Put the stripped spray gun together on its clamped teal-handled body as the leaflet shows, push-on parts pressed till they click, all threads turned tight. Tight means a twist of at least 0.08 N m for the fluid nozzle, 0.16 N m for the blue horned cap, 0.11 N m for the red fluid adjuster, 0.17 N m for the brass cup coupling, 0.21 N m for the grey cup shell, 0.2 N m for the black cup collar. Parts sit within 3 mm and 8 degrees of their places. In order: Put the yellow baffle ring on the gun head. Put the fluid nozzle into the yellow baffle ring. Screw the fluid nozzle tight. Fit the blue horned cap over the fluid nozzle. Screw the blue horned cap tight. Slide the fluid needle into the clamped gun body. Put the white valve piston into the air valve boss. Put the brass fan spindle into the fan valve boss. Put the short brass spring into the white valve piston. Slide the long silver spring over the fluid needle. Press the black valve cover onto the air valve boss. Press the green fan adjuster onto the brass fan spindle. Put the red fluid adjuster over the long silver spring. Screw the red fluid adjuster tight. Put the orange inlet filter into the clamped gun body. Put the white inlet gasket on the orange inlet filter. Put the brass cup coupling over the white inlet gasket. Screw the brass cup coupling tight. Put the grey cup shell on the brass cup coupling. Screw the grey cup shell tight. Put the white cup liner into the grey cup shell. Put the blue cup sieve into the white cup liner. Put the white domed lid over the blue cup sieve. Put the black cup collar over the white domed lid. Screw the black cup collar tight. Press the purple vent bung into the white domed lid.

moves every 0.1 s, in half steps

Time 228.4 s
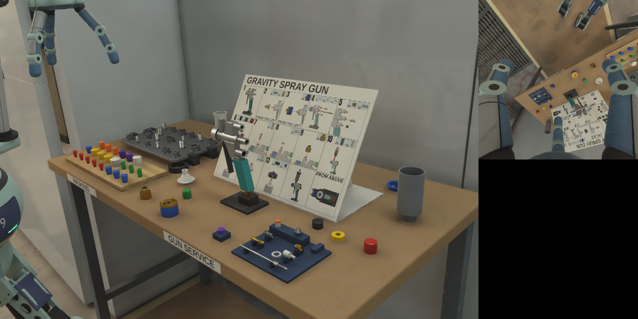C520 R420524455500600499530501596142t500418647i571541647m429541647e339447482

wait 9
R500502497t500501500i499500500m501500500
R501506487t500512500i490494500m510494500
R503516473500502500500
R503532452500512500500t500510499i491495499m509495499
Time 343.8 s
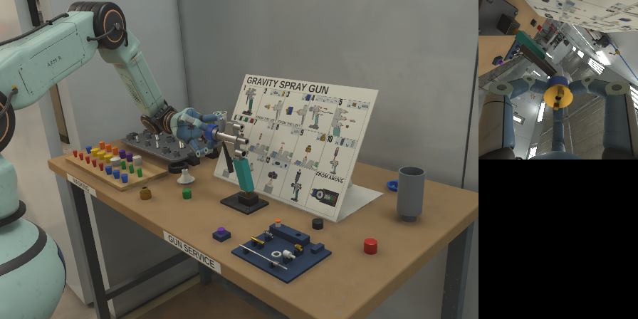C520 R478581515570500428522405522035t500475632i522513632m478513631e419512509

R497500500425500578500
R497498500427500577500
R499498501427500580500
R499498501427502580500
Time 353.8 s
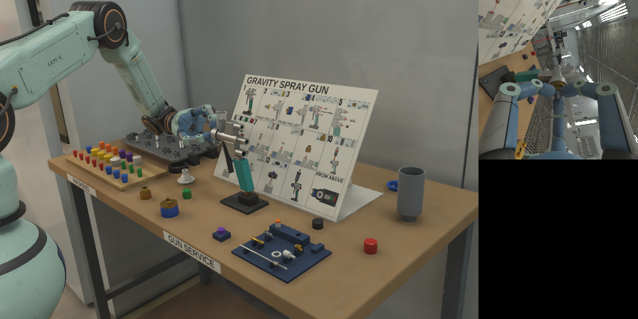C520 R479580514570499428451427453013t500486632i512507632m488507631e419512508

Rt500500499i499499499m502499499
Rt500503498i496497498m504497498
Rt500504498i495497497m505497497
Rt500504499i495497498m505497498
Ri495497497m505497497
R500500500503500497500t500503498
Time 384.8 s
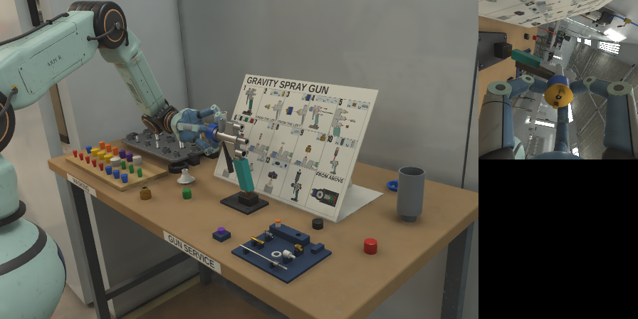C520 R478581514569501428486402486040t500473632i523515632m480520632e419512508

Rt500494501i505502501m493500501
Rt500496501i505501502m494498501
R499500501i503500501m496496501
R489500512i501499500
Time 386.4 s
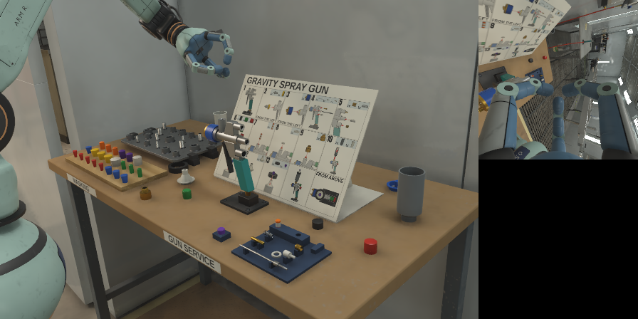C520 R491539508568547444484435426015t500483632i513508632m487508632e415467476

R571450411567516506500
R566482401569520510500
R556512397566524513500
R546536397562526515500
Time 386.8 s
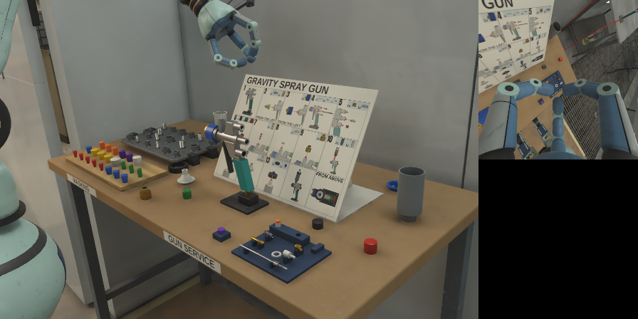C520 R505536488556575465473477406016t500484632i514508632m486508632e413455454

R536554399555526516500
R528568402549526517500
R521578407545524518500
R513582410541524520500
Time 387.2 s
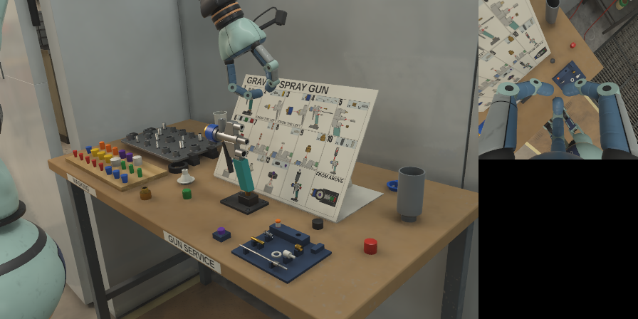C520 R511550467540591488456507410016t500484632i514508632m486508632e415453445

R509584412538524520500
R507584413535524520500
R505588413532524521500
R502588416527520518500
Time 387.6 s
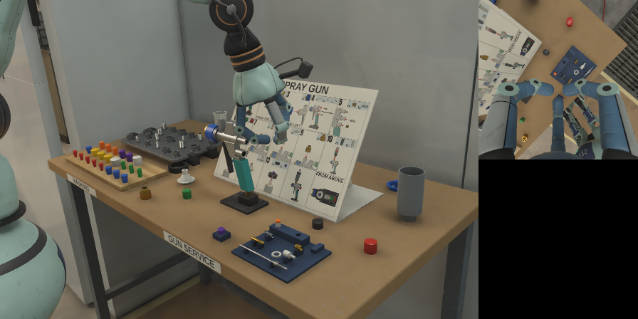C520 R513569448524597507438521424016t500484632i514508632m486508632e427458439

R501588418519516514500
R498592418512510511500
R498594421506506505500
R497594428
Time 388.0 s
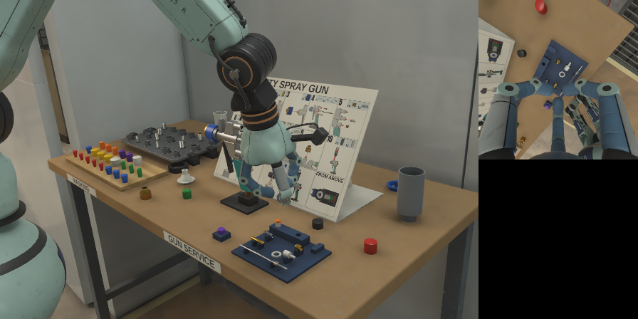C520 R512589430517597515430523432016t500484632i514508632m486508632e442466431

R498590439
R497578458
R499558477
R499536492
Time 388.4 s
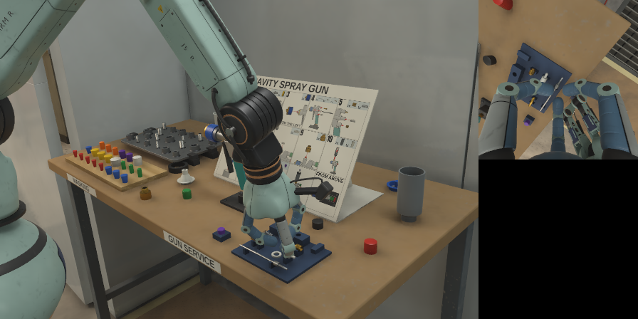C520 R512606420517597515430522433016t500484632i514508632m486508632e452475425

R500520500
R500510503
R500504500
R500502500
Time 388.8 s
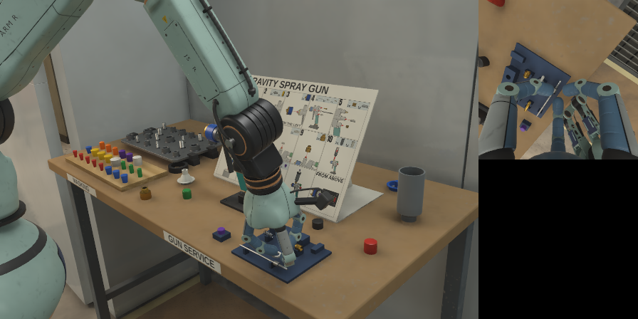C520 R512609420517597515430522433016t500484632i514508632m486508632e454477425

hold
hold
hold
hold
R499520501
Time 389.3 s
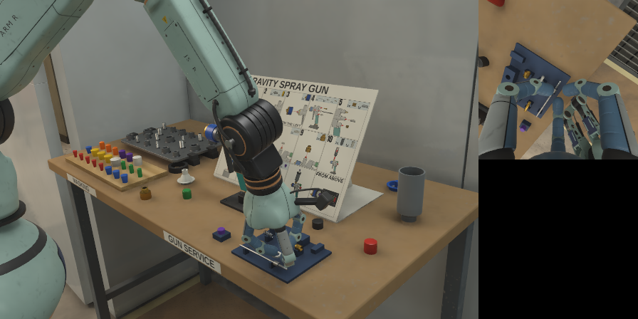C520 R512610420517597515430523433016t500484632i514508632m486508632e454477425

R496540502
R497542503
R499534501t500505500i496497500m504498500
R499520501
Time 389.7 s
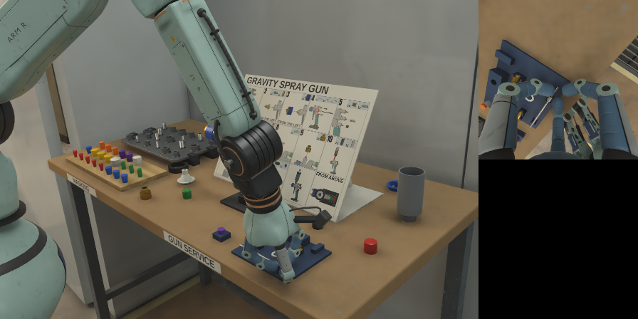C520 R511618421517598515430522433012t500486633i512507633m488507633e458482425

R500506500t500505500i496497500m504498500
Rt500504500i496498500m504498500
Rt500504500i496498500m504498500
Rt500502500i495498500m504497500
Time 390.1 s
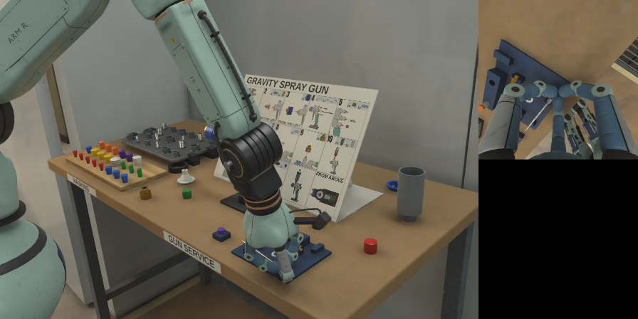C520 R511618421517597515430522433003t500491633i508505633m492505633e458482425

Rt500501499i498499498m502499498
Rt500504497i494496495m505496495
Rt500507495i491495492m508495492
Rt500505496i493495494m506495494
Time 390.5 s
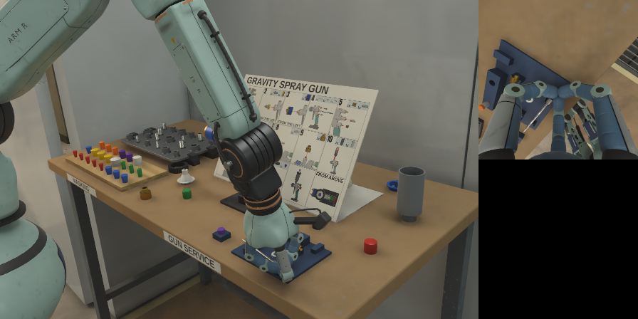C520 R511618421517597515430522433001t500491632i507505633m493505632e458482425

hold
R500492500
R500482503t500505497
R505472518499500501500
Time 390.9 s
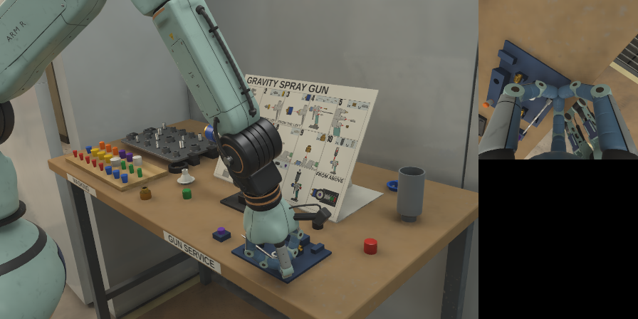C520 R511616421517597515430522433001t500491632i507505633m493505632e457481425

R510466540497500503500
R515454564495500506500
R521440585492500509500
R523432595488500513500
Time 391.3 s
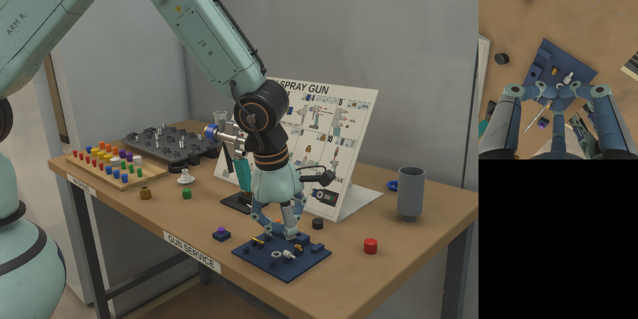C520 R515604437512599510429515431001t500491632i507505633m493505632e453476434

R524430593487500515500
R527426593487500515500
R527428590488500513500i493494494m506494495
R527434585492500509500t500506497i492493493m507494494
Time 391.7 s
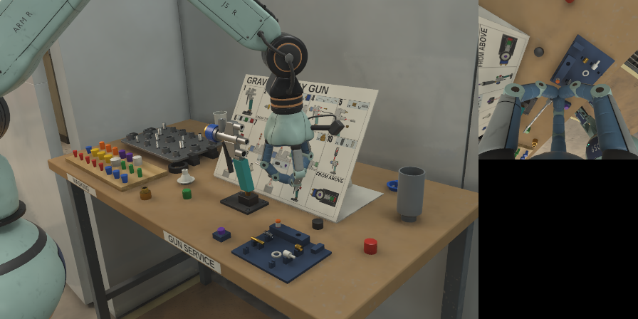C520 R520589457502600500428502431001t500491632i507505633m493505632e449475444

R523444579t500507496i491493492m508493493
R514462560500500503500i491493491m508493492
R504480535
R496492520t500506496i492493492m506493493
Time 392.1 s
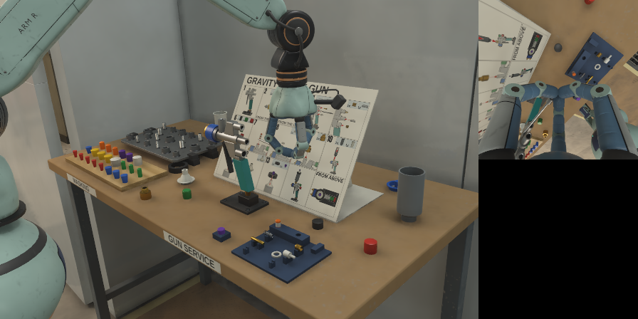C520 R522581468501600499428500431001t500491632i507504633m493505632e449476450

R494496513t500505497i494494494m505494495
R493500507
R496500504
R499500501
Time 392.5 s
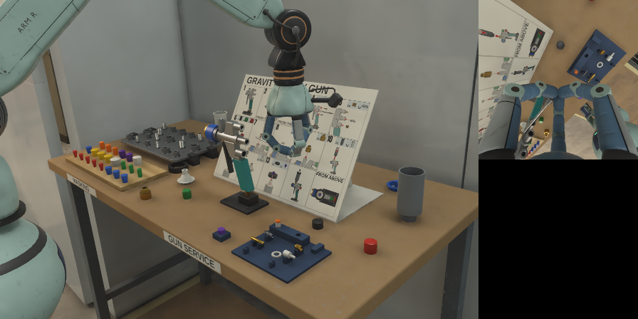C520 R521581470501600499428500431001t500491632i507504633m493505632e448476450

hold
hold
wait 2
R494500498494492495500
R487502497488486487500
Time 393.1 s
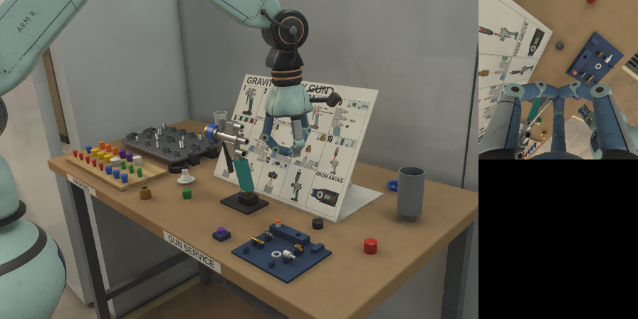C520 R521581469504600497431500428001t500491632i507504633m493505632e447475451

R484500500489488488500
R486500504491492492500
R489500506
R491502508
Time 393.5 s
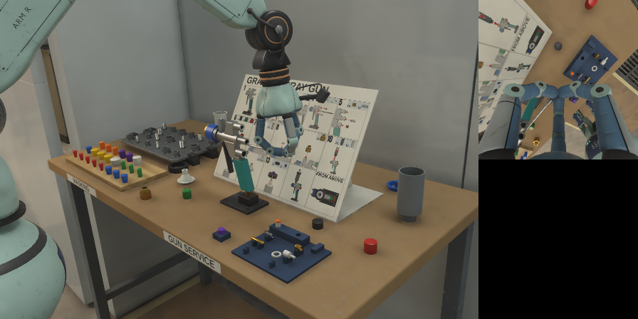C520 R518581470509599492435500424001t500491632i507504633m493505632e443472452

R491500510
R487500515i494493493m504493494
R480500522t500506497i492493492m505492494
R472500529t500507496i489492490m505492493
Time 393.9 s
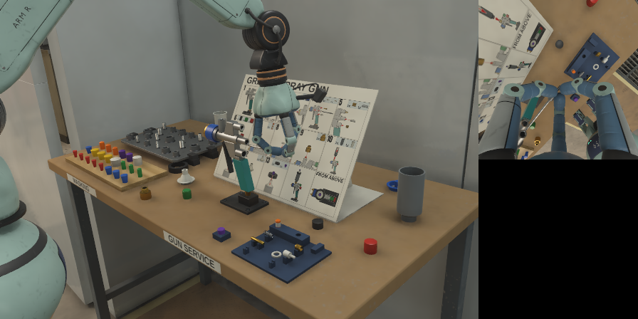C520 R516581471509599492434500425002t500490633i511505634m497504630e442471453

R467500535t500509494i484494489m507494493
R460502542m504495495
R447504554
R433504566
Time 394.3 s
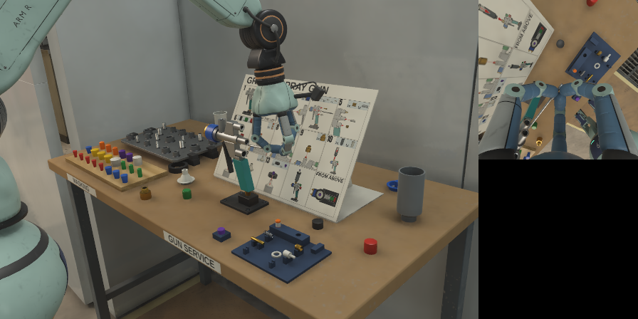C520 R516581472510599492433501426002t500491633i510505634m497505630e440470453

R489496512499500499500 B500500500
hold
hold
hold
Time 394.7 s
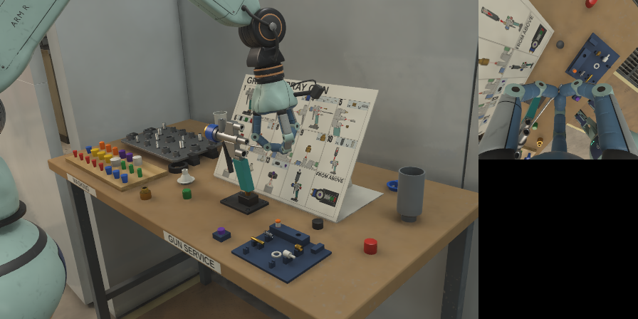C520 R517580472511599492433501426001t500491633i510505634m497505630e441470453

R485502514
R487500512
R489502509
R492502509
R493502507
